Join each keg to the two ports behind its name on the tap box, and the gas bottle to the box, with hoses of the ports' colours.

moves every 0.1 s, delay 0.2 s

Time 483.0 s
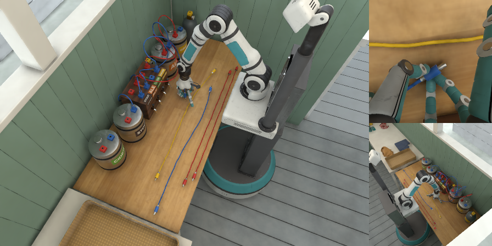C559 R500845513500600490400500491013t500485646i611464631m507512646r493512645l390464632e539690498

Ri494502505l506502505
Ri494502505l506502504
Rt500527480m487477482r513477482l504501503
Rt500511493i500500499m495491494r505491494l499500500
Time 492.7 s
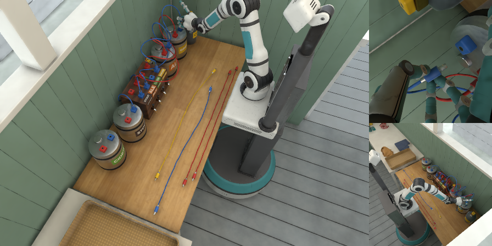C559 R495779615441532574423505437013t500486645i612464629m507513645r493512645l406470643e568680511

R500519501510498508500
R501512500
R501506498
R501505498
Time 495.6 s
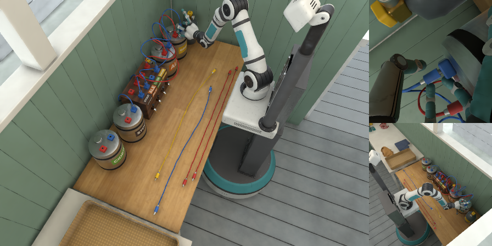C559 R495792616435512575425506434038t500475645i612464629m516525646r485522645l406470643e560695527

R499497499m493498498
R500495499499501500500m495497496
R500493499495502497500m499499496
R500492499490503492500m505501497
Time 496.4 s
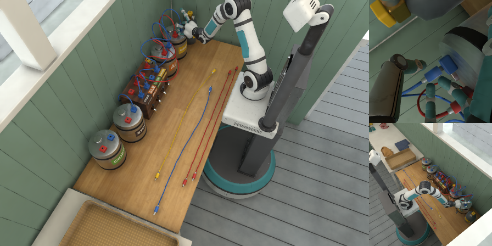C559 R494790616442533575422505438036t500475645i612464629m515522643r485521645l407470643e563686517

R500491502477503483500t500499501m496498502
R499491501476501483500m497497501r500500501
R499493501476500484500r500500501
R500494502476500484500
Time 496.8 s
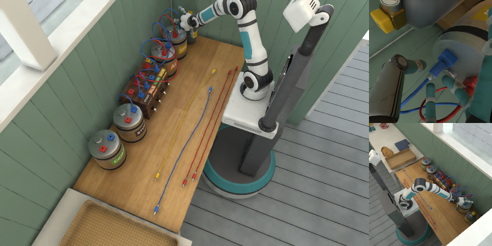C559 R494787617459568561419504441038t500474646i612464629m516523646r485522646l407470643e565682512

R500496502476500483500
R500496502476499483500
R499497502477500485500
R499498502480500486500
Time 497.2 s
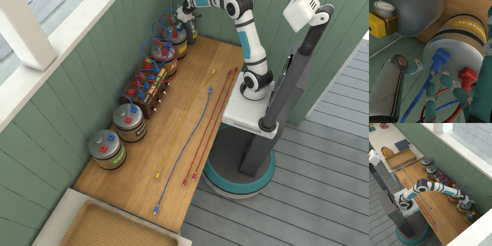C559 R494785617478592533420502440037t500474646i612464629m516522646r484522647l407470643e559690520

R500498501486500490500
R501498499493500495500
hold
hold
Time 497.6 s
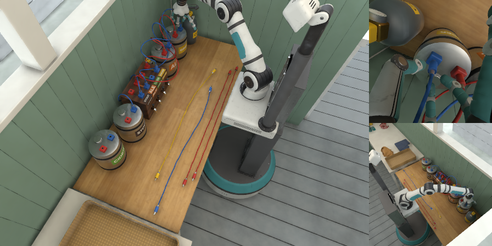C559 R494785617494599508420500440037t500474646i612464629m515522646r484522647l407470643e553702529

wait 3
R500499499
hold
hold
Rt500502500m499498500r501498500
Rt500515501i494502505m494492501r506492501l506502502
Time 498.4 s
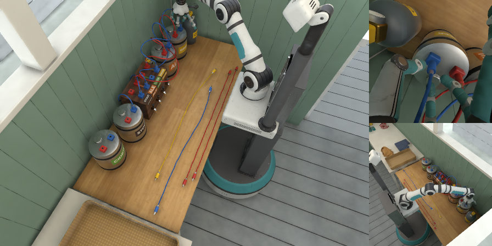C559 R494785617495600508420500440037t500474646i612464629m515522646r484522647l407470643e553702529

Ri482506513l518506507
Rt500513500i480506513m494492500r506492500l522507508
Ri479507512m494492500r506491499l522507507
Rt500503499i478507510m495493499l523507504
Rt500503498i478507508l523507503
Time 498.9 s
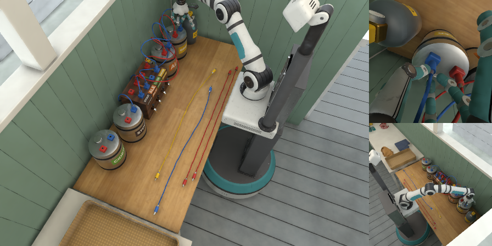C559 R494785617495600508420500440016t500488648i599468639m510515647r489515648l420474649e553702529

Ri478507506l522507501
Rt500503497i478507504m497495498r502498499l519506501
Rt500504497i480506503m496494497r503497498l518506500
Ri483506502m495493496r504496497l516505499
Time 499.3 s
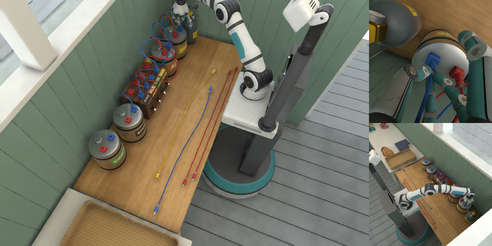C559 R494785617495600508420500440007t500489647i570477650m507510648r493509648l449483653e553702529

Rt500505498i484505502m494492495r505496496l517505498
Ri484505501m494492494r505496496l516505497
Rt500506498i484505500m493492494r506496496l516505497
hold
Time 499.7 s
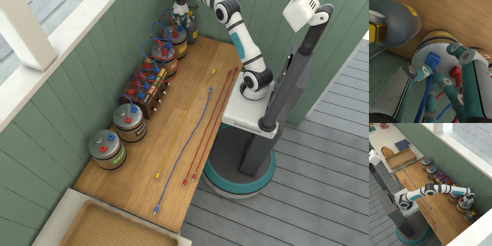C559 R494785617495600508420500440005t500489646i552483653m507508647r494508647l466489653e553702529

R501498498
hold
hold
R501498499
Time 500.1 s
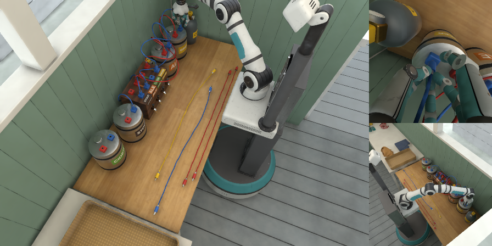C559 R494785617495600508420501440005t500489647i537488653m506508647r494508646l482494650e553702529

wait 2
R501503499
R501508499
R501512499
R501516499t500501499i485505498m500500499r500500501l508503497
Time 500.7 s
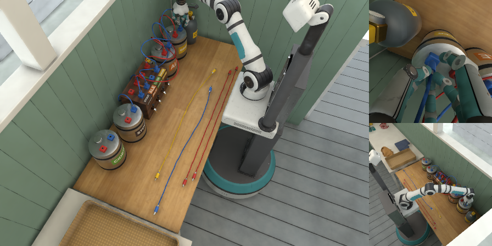C559 R494785617495600508420501440005t500489647i536488653m506508647r494508646l482494650e553702529

R501519499t500502498r499500501
R501522499t500503498i485505497m500501501
R501517500t500505497i484505495m501500502r500499500l504501498
R501515500t500507497i486505496m500499502r501499500l506502497
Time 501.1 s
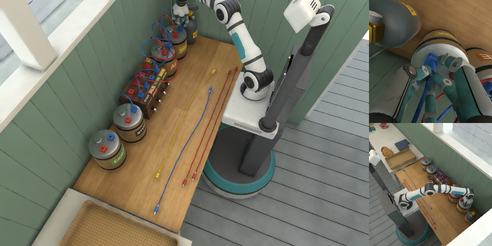C559 R494788617494599508420500440006t500488647i527491652m505508645r494509647l487496648e553702530

R501512500t500508497m500497501r501498499l509503496
R501508500
R501504500t500502500i494502497m501500501r501499499l503501499
R501501500t500503499i491502495m502500501r501498498l505502497
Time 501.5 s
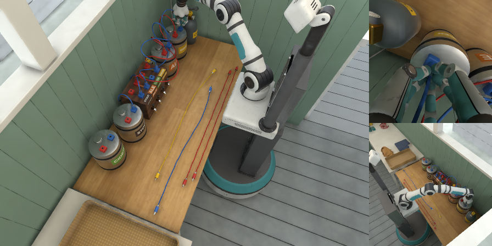C559 R494788617494599508420500440005t500489647i514496649m505508646r494509647l488496648e553702530

R501500500500500500500t500504498i488503493m503500501r502497497l506502496
Rt500505496i487503492m504499501r503495496l508503495
Rt500506496i487503491m504498501r503494496l509503494
Rt500506495m503497500r503493496l510503493
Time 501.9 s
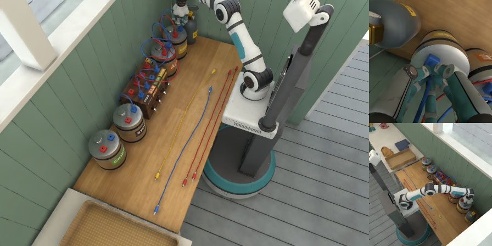C559 R494787617495600508420500440006t500489648i510497647m506509647r494510647l489497647e553702530

Rt500496497i504498499m508507500r495505499l493497500
Rt500487498i509497500m506507501r494508501l491497500
Rt500486498i509497500m506508500r495508500l491497500
Rt500486498i509497500m504509500r495508500l491497500
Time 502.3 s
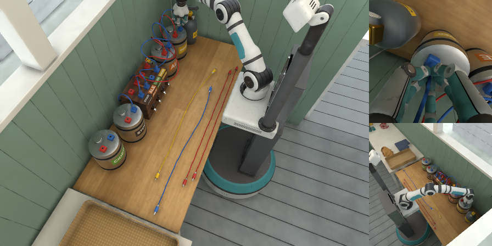C559 R494788617495600508420500440010t500488645i511496645m509511647r492510646l488496646e553702530

Rt500481501i509497499m505509499r495508499l491497499
Rt500487503i511497500m505508499r494509500l489497500
Ri513496501m507510500r492510501l488496501
Ri512496502r493508501l490496501
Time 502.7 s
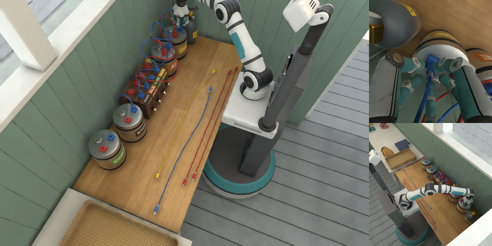C559 R494788617494600508420500440043t500465645i523492645m516522646r485521646l475492646e553702530

hold
Rr498503500
hold
Rt500501500l499500500
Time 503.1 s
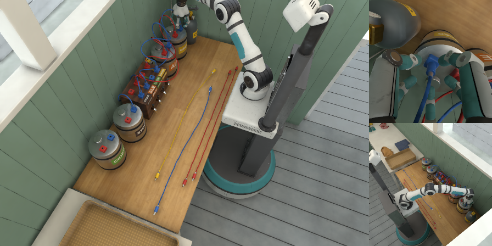C559 R494788617494600508420500440056t500463646i534489646m521529647r479529647l466489647e553702530

hold
R501496499
R501482499
R500465499
R500453499
R501452499
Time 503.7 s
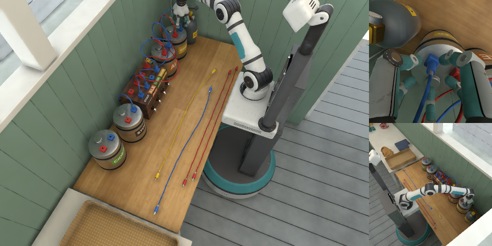C559 R494783617494600508420500440057t500464646i535489647m521529647r478530646l465488647e554700528

R501468499
hold
hold
hold
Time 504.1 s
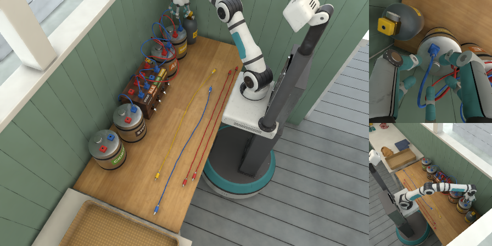C559 R494768617494599508420500440057t500464646i535489647m521529647r478530646l465488647e555699527

R501499499
hold
R501494499
R501485499
R504473497502501501500
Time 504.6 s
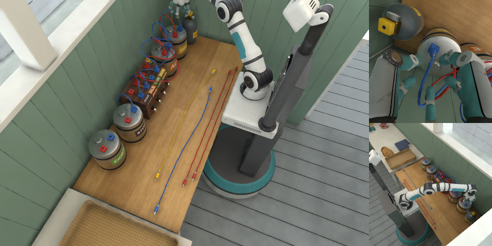C559 R494768617494600508420500440057t500464646i535489647m521529647r478530646l465488647e554699527

R510462493504504503500
R521466484504510505500
R534483475502517504500
R543499470499521503500
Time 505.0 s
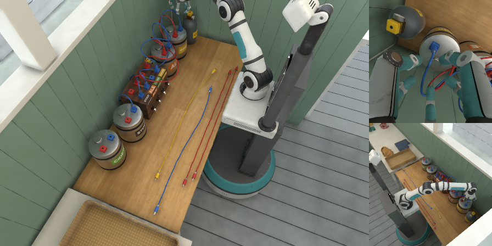C559 R496756615492599512418500443057t500464646i535489647m521529647r478530646l465488647e560690521

R549507466498525502500
R556512460497530502500
R559518457496532503500
R558525456496532502500
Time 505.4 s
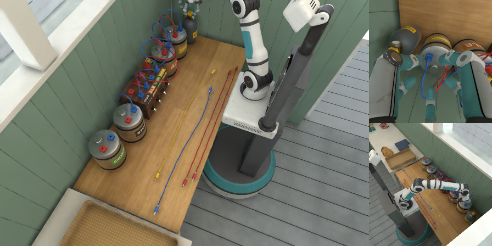C559 R512755604491599514405496468057t500464646i535489647m521529647r478530646l465488647e570679509

R552535458495530501500
R547544461495528501500
R539553464495525500500
R530560468496520500500
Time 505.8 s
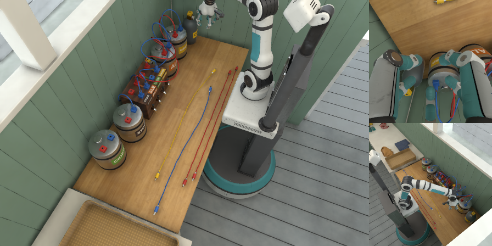C559 R538768584494599512402491519057t500464646i535489647m521529647r478530646l465488647e584669490

R521566473496516499500
R514570476496512499500
R510568480497509499500
R508563484498507500500
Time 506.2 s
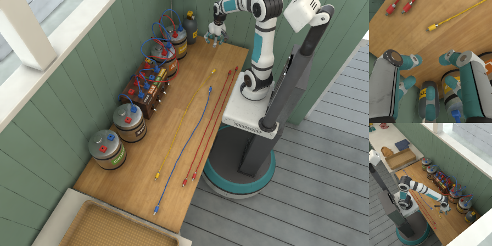C559 R549791572496600508411493545057t500464646i535489647m521529647r478530646l465488647e584669491

R506552490499504500500
R503540495
R501523499
hold
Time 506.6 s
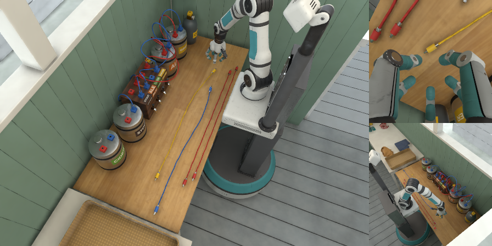C559 R552818565498600505416495554057t500464646i535489647m521529647r478530646l465488647e578675505

hold
hold
hold
R500500500
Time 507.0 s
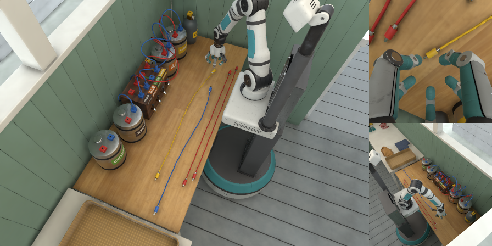C559 R552824565498600505416495554057t500464646i535489647m521529647r478530646l465488647e576677509

hold
hold
R498514497502503497500i512496503m499499500l488496503
R496529495503505494500t500504500i576476485m497496500r502497500l424476485
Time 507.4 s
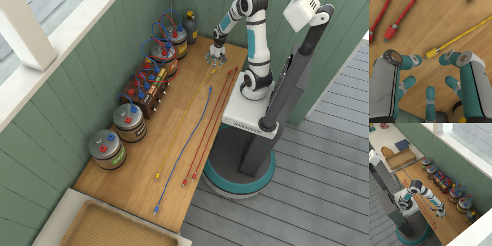C559 R552824565498600505416495554057t500464646i535489647m521529647r478530646l465488647e576677509

R495537494502504494500t500507500i576475482m495493500r504494500l424475482
R496536496502503496500t500510500m494491500r506492500
R499532497t500510500m497495500r507491500
R501526498t500505500m496495499r503496500
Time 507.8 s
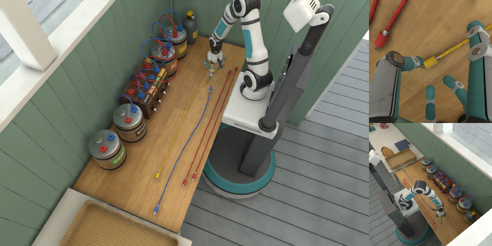C559 R550838564506599508419500559044t500470646i606465635m517524647r482525647l394465635e568684518

R501515499t500504500r503496500
Rt500507497i500501500m494493497r504494497l500501500
Rt500516491i497501503m491488493r509488492l503501503
Rt500521488i494502506m489484491r511484490l506502506
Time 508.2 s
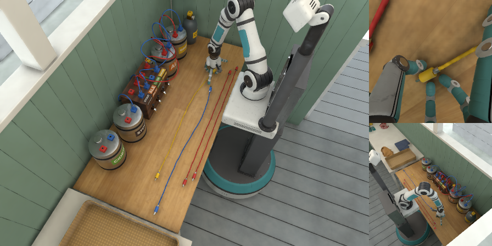C559 R550845563506599509419500559032t500476646i612463630m514519646r486520647l388463630e565689523

Rt500513493m492489494r507490494l506502505
Rt500505498i494502505m497495498r502497499l506502505
Rt500500501i494502505m500498499r499500501l506502505
Rt500499501i494502505m501499500r498501502l506502505
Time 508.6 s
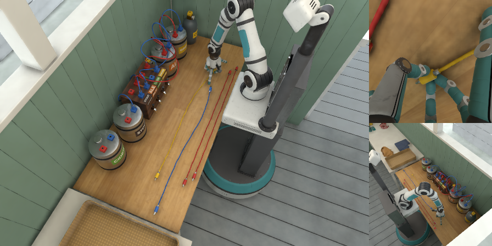C559 R550845563506599509419500559015t500485643i606465635m508513644r491513643l394466635e565689523

Rt500506497m498494497r501497499
Rt500515490i498501501m493488492r506490493l501500501
Rt500519487i498501501m491485489r509486490
Ri498501502m491485489l501500500
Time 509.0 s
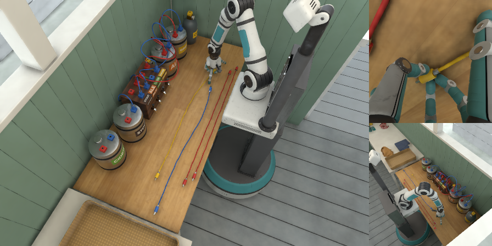C559 R550845563506599508419500559015t500484643i603467638m509513644r491513643l399467639e565689523

Rt500519488i494502504m491484489r508486491
hold
hold
Rt500520486m491482488r508485489
